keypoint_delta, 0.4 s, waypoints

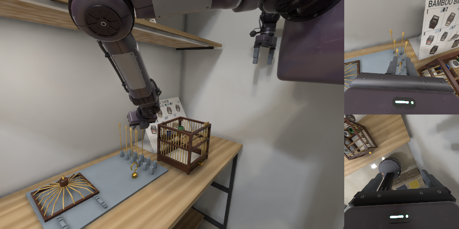R 460 -41 908, 0 100 0, 86 0 51, 110. L -149 267 729, -36 66 66, 87 -1 49, 24. Base. Camera 487, 1 27 96, 100 -4 0

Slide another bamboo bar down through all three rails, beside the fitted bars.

R500500500 L499518500501499502501500502 B500500500
